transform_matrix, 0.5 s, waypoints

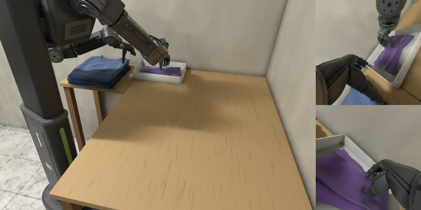R 612 -91 51, 5 2 -100, 92 39 5, 26, tips 13 20 105, 18 59 105, 4 59 105, -10 60 102, -23 61 92. L 455 32 127, 17 1 -98, -98 -2 -17, 81, tips 13 11 103, 17 -89 104, 3 -90 105, -11 -90 102, -24 -88 86. Base. Camera -457 -866 612, 67 51 -54, 60 -80 0
right matrix: -0.393 0.918 0.049 0.612 0.920 0.392 0.022 -0.091 0.001 0.053 -0.999 0.051; gripper: 0.026; thumb: 0.013 0.020 0.105; index: 0.018 0.059 0.105; middle: 0.004 0.059 0.105; ring: -0.010 0.060 0.102; little: -0.023 0.061 0.092
left matrix: 0.022 -0.984 0.174 0.455 -1.000 -0.021 0.005 0.032 -0.001 -0.175 -0.985 0.127; gripper: 0.081; thumb: 0.013 0.011 0.103; index: 0.017 -0.089 0.104; middle: 0.003 -0.090 0.105; ring: -0.011 -0.090 0.102; little: -0.024 -0.088 0.086
base: 0.000 0.000 0.000

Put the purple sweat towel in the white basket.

right matrix: -0.393 0.918 0.049 0.612 0.920 0.392 0.021 -0.091 0.000 0.054 -0.999 0.025; gripper: 0.038; thumb: 0.013 0.013 0.105; index: 0.018 0.066 0.105; middle: 0.004 0.066 0.105; ring: -0.010 0.066 0.102; little: -0.023 0.067 0.092
left gripper: 0.080; thumb: 0.012 0.010 0.103
